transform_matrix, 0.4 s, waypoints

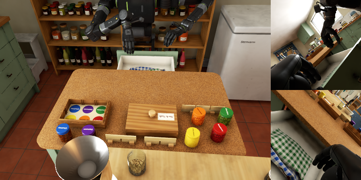R 509 7 888, 7 2 -100, 97 22 7, 40, tips 15 19 124, 21 74 125, 4 75 125, -13 75 122, -28 77 109. L 384 241 867, 50 -42 -76, -59 48 -65, 14, tips 15 -32 124, 21 -60 125, 4 -61 125, -12 -62 122, -28 -64 109. Base. Camera 1708 183 1590, -75 -10 -66, -10 99 -3
right matrix: -0.225 0.972 0.071 0.509 0.974 0.225 0.017 0.007 0.000 0.073 -0.997 0.888; gripper: 0.040; thumb: 0.015 0.019 0.124; index: 0.021 0.074 0.125; middle: 0.004 0.075 0.125; ring: -0.013 0.075 0.122; little: -0.028 0.077 0.109
left matrix: -0.635 -0.586 0.503 0.384 -0.772 0.481 -0.415 0.241 0.001 -0.652 -0.758 0.867; gripper: 0.014; thumb: 0.015 -0.032 0.124; index: 0.021 -0.060 0.125; middle: 0.004 -0.061 0.125; ring: -0.012 -0.062 0.122; little: -0.028 -0.064 0.109
base: 0.000 0.000 0.000

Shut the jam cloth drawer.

right matrix: -0.226 0.972 0.071 0.509 0.974 0.225 0.017 0.007 0.001 0.073 -0.997 0.888; index: 0.021 0.075 0.125
left matrix: -0.644 -0.492 0.586 0.378 -0.765 0.415 -0.493 0.242 0.000 -0.766 -0.643 0.835; gripper: 0.005; thumb: 0.016 -0.042 0.121; index: 0.021 -0.056 0.124; middle: 0.004 -0.059 0.124; ring: -0.012 -0.058 0.122; little: -0.028 -0.060 0.109
